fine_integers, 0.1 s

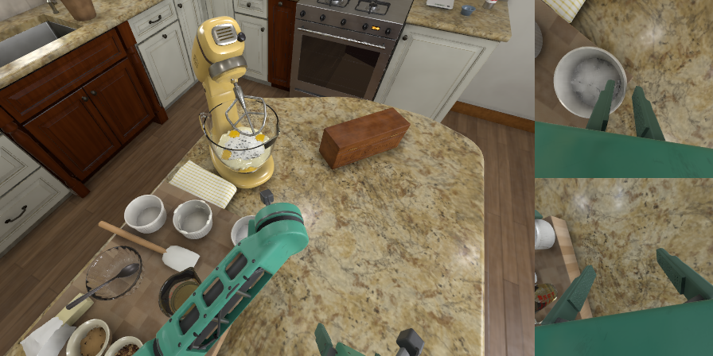R 343 -96 1085, 38 16 -91, 3 -99 -16, 104. L 503 145 1018, 30 23 -93, 42 -90 -9, 30. Base. Camera 265 32 1641, 52 26 -82, 45 -89 0
34341,-9574,108547,-29253,-26,-5752,10400,50318,14531,101803,-28649,-6150,-5233,2972,0,0,0

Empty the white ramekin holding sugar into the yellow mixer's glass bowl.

34367,-9584,108564,-29253,-25,-5748,10400,50400,14569,101473,-28649,-6156,-5276,2972,0,0,0
